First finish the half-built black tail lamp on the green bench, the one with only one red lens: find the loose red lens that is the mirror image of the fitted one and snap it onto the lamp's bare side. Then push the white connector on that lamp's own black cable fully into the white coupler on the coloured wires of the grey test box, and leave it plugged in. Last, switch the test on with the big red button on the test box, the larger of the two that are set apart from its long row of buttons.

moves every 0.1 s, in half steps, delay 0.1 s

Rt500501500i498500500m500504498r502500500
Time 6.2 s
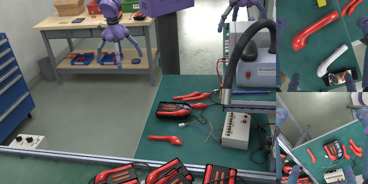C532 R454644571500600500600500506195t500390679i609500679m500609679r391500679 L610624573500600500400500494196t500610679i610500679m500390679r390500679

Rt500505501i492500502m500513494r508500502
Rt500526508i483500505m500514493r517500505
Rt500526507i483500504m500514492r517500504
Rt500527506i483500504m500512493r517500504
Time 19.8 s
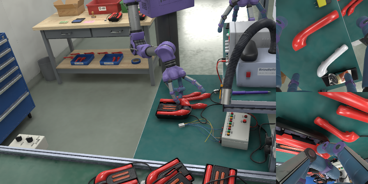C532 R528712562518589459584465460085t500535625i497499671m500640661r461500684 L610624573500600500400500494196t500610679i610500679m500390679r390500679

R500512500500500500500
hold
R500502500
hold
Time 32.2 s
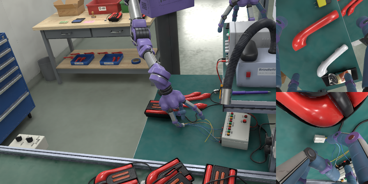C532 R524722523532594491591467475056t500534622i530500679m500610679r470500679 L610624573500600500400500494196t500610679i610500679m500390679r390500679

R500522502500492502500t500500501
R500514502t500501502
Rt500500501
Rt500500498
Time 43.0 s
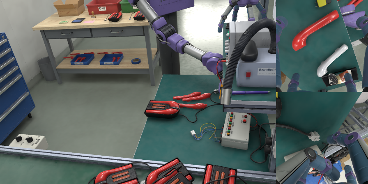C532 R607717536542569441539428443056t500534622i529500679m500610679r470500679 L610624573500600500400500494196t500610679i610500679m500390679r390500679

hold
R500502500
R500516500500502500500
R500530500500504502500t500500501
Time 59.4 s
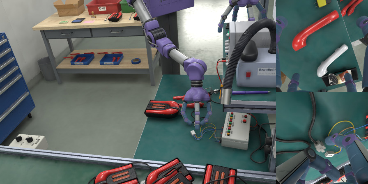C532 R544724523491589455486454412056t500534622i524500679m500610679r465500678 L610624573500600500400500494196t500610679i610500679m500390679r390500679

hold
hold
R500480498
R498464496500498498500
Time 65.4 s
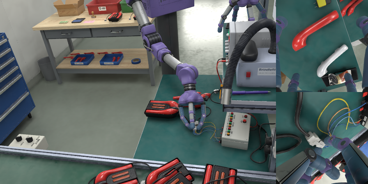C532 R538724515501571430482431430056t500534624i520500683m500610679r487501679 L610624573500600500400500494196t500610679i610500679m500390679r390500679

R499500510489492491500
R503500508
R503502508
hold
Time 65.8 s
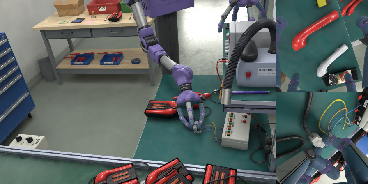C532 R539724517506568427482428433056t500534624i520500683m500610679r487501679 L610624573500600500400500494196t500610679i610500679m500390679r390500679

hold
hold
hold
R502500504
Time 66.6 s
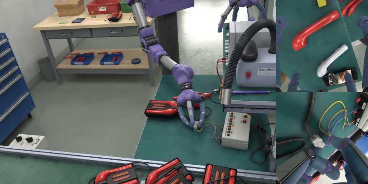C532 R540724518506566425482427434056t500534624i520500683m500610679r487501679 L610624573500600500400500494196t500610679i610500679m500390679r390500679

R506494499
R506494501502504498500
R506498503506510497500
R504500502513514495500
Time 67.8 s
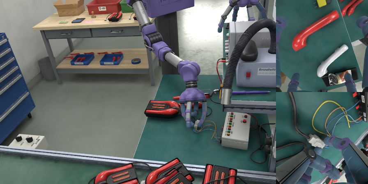C532 R540724520497580440460444427056t500534624i520500683m500610679r487500679 L610624573500600500400500494196t500610679i610500679m500390679r390500679

hold
R502502502492498503500
R504504504485498505500
R503504508485500507500
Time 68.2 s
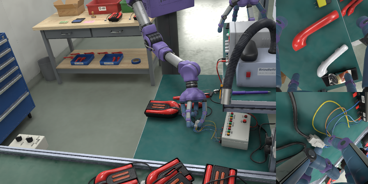C532 R541724520496577436462440430056t500534624i520500683m500610679r487501679 L610624573500600500400500494196t500610679i610500679m500390679r390500679

R503502506487500505500
R503502506492500503500
R501502506
R501502506
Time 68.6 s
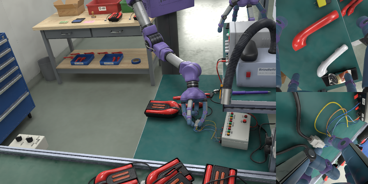C532 R541724521493573432464435434056t500534624i520500683m500610679r487501679 L610624573500600500400500494196t500610679i610500679m500390679r390500679

R501502506
hold
R502500500
hold
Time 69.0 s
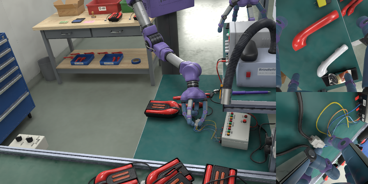C532 R542724522493573432464435434056t500534624i520500683m500610679r487501679 L610624573500600500400500494196t500610679i610500679m500390679r390500679

hold
R500500500500504500500t500500498
R500500502500510500500
R500498502500512500500t500500499i496500499
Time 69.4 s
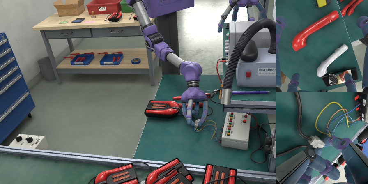C532 R542724522491573432461435435055t500535622i520500683m500610679r487501679 L610624573500600500400500494196t500610679i610500679m500390679r390500679

R500500502500510500500
hold
R502500500
hold
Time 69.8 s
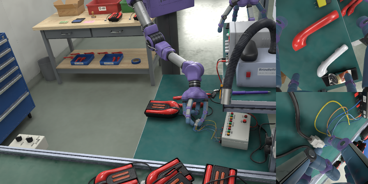C532 R541724522488573432458435437055t500535622i520500683m500610679r487501679 L610624573500600500400500494196t500610679i610500679m500390679r390500679

hold
hold
Ri507500500r496500500
Rr493500501
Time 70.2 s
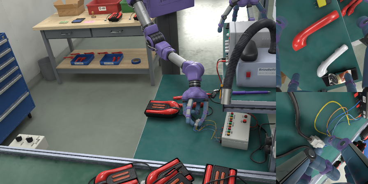C532 R542724522488573432458435437056t500534622i521500683m500610679r487501679 L610624573500600500400500494196t500610679i610500679m500390679r390500679

Ri507500500
Ri506500500r497500500
Ri506500499r501500499
Ri505500499
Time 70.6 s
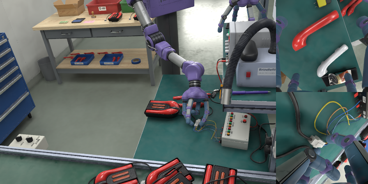C532 R542724522488573432458435437055t500535622i529500683m500610679r482501679 L610624573500600500400500494196t500610679i610500679m500390679r390500679

Ri503500499r501499500
Ri500500498
Ri499500498
Ri498500498
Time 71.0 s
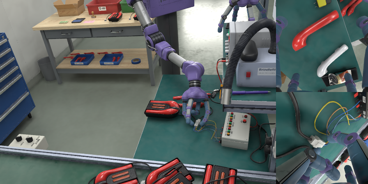C532 R542724522488573432458435437056t500534622i531500680m500610679r483500679 L610624573500600500400500494196t500610679i610500679m500390679r390500679

hold
hold
R498490502
R496478502
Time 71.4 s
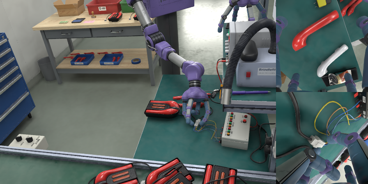C532 R541723522488573432458435437055t500535622i529500679m500610679r483500679 L610624573500600500400500494196t500610679i610500679m500390679r390500679

R498468502
R498468500
R500480500
hold
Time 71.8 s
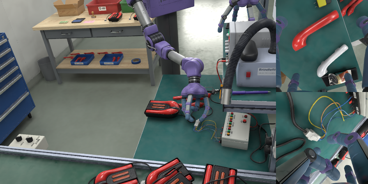C532 R541717523488573432458435437055t500535622i529500679m500610679r483500679 L610624573500600500400500494196t500610679i610500679m500390679r390500679

hold
hold
Ri507500499r493500500
hold
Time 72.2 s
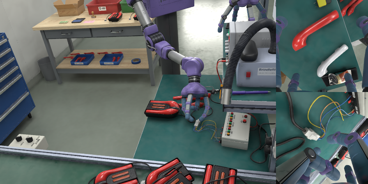C532 R541717523488573432458435437055t500535622i531500679m500610679r481500679 L610624573500600500400500494196t500610679i610500679m500390679r390500679

Ri507500499r493500500
Ri509500501r493500500
Ri507500501r493500500
Rr493500499
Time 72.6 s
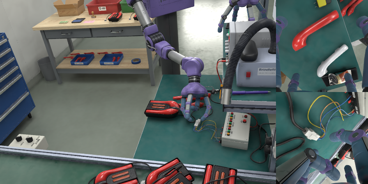C532 R541717523488573432458435437055t500535622i541500679m500610679r472500679 L610624573500600500400500494196t500610679i610500679m500390679r390500679

Rr493500499
Rr492500500
Rr491500501
Rr492500501
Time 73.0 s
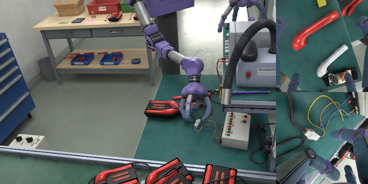C532 R541717523488573432458435437056t500534622i542500679m500610679r463500678 L610624573500600500400500494196t500610679i610500679m500390679r390500679

hold
hold
R500500500504482504500
R500498500509462509500
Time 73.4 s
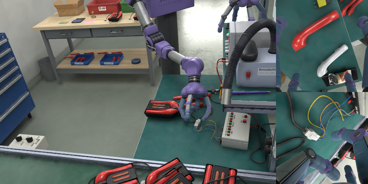C532 R541717523491573433462435434055t500535622i542500679m500610679r458500679 L610624573500600500400500494196t500610679i610500679m500390679r390500679

R498498502513448511500
R498498500513440511500
R500498500515436514500
R500498500515436514500
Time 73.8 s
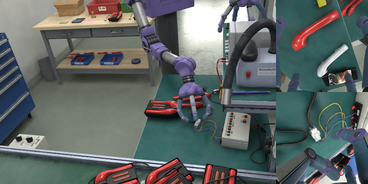C532 R542717523510580440499440420056t500534622i542500679m500610679r458500679 L610624573500600500400500494196t500610679i610500679m500390679r390500679

R500498498515436512500
R498498498515436512500
R500496498517436512500
R502496498517436514500
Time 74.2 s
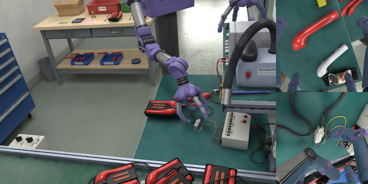C532 R543717524526587458542451424055t500535622i542500679m500610679r458500679 L610624573500600500400500494196t500610679i610500679m500390679r390500679

R502496498515436514500
R502498498515438512500
R500498498513448509500
R502496498511462509500
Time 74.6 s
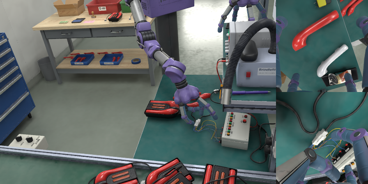C532 R543717524532593480575462446055t500535622i542500679m500610679r458500679 L610624573500600500400500494196t500610679i610500679m500390679r390500679

R502498500508480505500
R502498500
hold
hold
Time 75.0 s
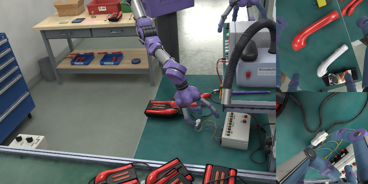C532 R543717524532594486580466452055t500535622i542500679m500610679r458500679 L610624573500600500400500494196t500610679i610500679m500390679r390500679

R502510500500502502500
R504520500502504504500
R504520500
R500514500500502502500
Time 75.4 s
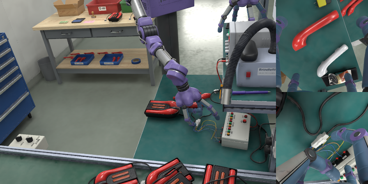C532 R544720524530594486580467450055t500535622i542500679m500610679r458500679 L610624573500600500400500494196t500610679i610500679m500390679r390500679

R498512500
R500512500
R500508498
hold
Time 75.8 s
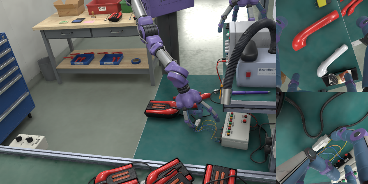C532 R544722524529595486580468450056t500534622i542500679m500610679r458500679 L610624573500600500400500494196t500610679i610500679m500390679r390500679

hold
R500500500
Ri492500500r507500500
hold
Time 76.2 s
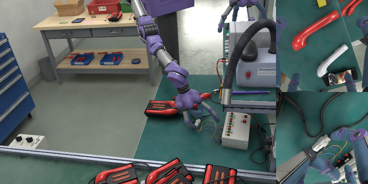C532 R544723524529595486580468450055t500535622i541500679m500610679r459500679 L610624573500600500400500494196t500610679i610500679m500390679r390500679

hold
hold
hold
hold
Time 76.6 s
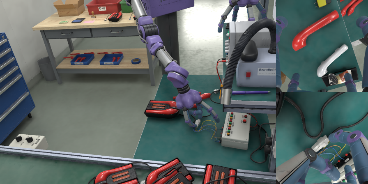C532 R544723524529595486580468450056t500534622i535500679m500610679r465500679 L610624573500600500400500494196t500610679i610500679m500390679r390500679

hold
hold
hold
hold
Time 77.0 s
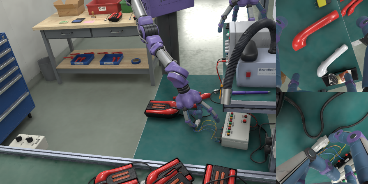C532 R544723524529595486580468450055t500535622i535500679m500610679r465500679 L610624573500600500400500494196t500610679i610500679m500390679r390500679

hold
Ri493500501r507500501
hold
Ri491500499r507500500
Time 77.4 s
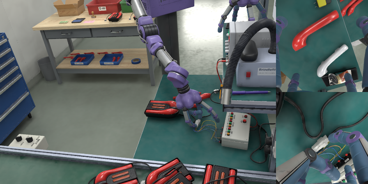C532 R544722524529595486580468450055t500535622i532500681m500610679r468500681 L610624573500600500400500494196t500610679i610500679m500390679r390500679

Ri491500497r508500499
Ri487500495r509501498
Ri487499495r511501498
Ri487499495r512500496
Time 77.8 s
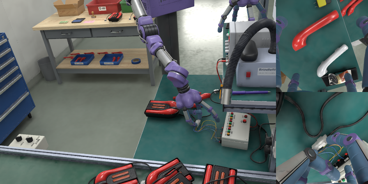C532 R544722524529594486580467450055t500535622i527500680m500610679r472501681 L610624573500600500400500494196t500610679i610500679m500390679r390500679

Rr515499493
Ri486498494r514499494
Ri485498493r513498494
Ri485497493
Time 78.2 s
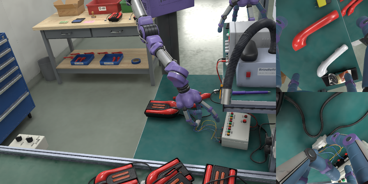C532 R544722524529594486580467450055t500535622i527500680m500610679r473500681 L610624573500600500400500494196t500610679i610500679m500390679r390500679

hold
Ri501498498r498499498
Ri507498499r493499499
Ri507499499
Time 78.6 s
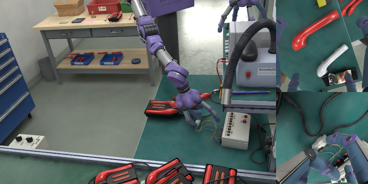C532 R544722524529594486580467450056t500534622i527499678m500610679r472500679 L610624573500600500400500494196t500610679i610500679m500390679r390500679

Ri509500500r491500501
Ri507501501r488500502
Ri503501501r496501501
Ri501501501r500501500
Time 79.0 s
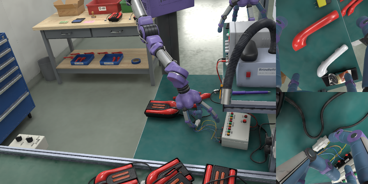C532 R544723524529595486580468450055t500535622i536499679m500610679r461499681 L610624573500600500400500494196t500610679i610500679m500390679r390500679

Rr502501499
hold
Ri501500500
Rr500500499
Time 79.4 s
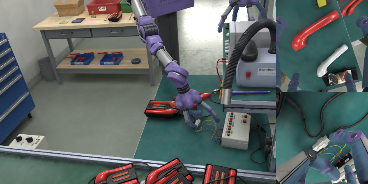C532 R544723524529595486580468450056t500534622i536500679m500610679r463500680 L610624573500600500400500494196t500610679i610500679m500390679r390500679

hold
hold
R500502500498502498500
R500504500498504496500
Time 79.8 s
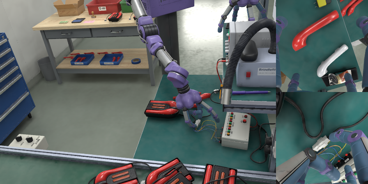C532 R544723524530594485580467449055t500535622i537500679m500610679r463500679 L610624573500600500400500494196t500610679i610500679m500390679r390500679

R500506500498504498500
hold
hold
hold
